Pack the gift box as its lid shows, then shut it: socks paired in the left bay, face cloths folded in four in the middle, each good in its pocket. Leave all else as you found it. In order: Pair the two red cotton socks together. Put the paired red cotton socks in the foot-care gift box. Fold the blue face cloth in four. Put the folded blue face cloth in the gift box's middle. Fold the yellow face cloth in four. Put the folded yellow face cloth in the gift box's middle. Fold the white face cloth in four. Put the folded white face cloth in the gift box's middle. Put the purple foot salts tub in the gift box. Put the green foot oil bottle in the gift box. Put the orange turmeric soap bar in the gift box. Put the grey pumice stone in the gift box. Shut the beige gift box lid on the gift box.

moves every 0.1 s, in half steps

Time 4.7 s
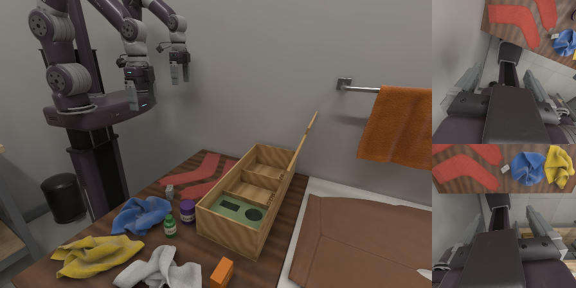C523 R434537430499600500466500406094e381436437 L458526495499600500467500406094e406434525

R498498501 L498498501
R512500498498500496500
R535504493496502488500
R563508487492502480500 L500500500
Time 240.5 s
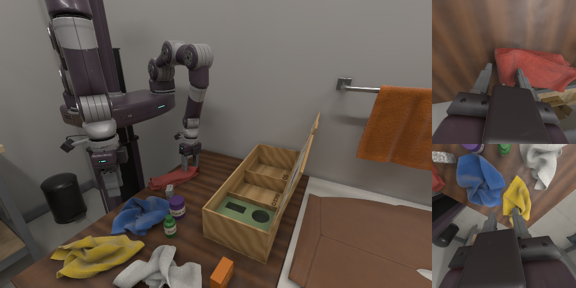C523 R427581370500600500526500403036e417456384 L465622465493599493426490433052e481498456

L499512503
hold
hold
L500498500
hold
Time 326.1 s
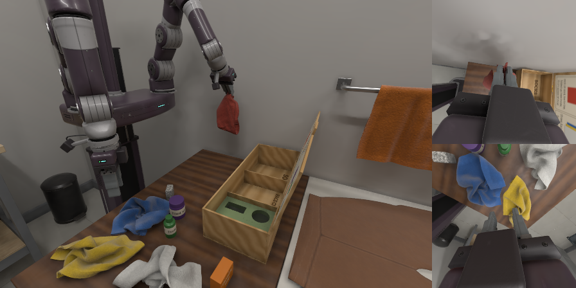C523 R427581370500600500526500403036e418456383 L514535489533576556587499450008e460440487

L496436502509500495500
L496438502509500495500
L496450502509498495500
L496464502
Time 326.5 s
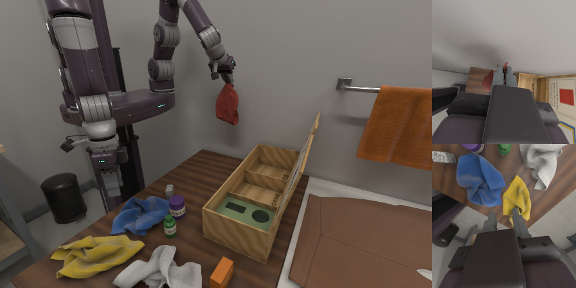C523 R427581370500600500526500403036e418456383 L513524489535572560587499450008e455437490

L499480503504500498500
hold
hold
hold
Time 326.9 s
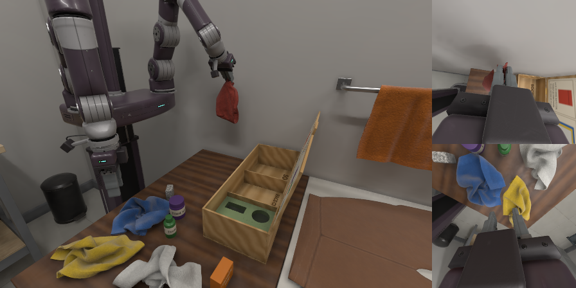C523 R427581370500600500526500403036e418456383 L513522489536571561587499450008e454437491

hold
hold
hold
hold
hold
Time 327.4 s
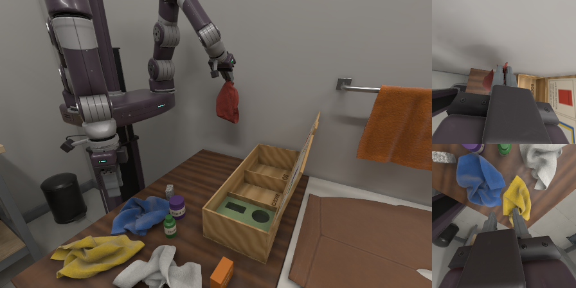C523 R427581370500600500526500403036e418456383 L513522489536571561587499450008e454437491

hold
hold
hold
hold
hold
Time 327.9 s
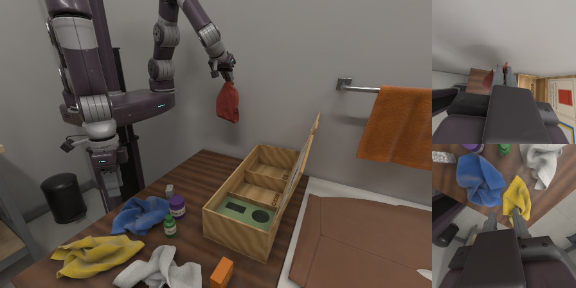C523 R427581370500600500526500403036e418456383 L513522489536571561587499450008e454437491

hold
hold
hold
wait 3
L495506494498500501500
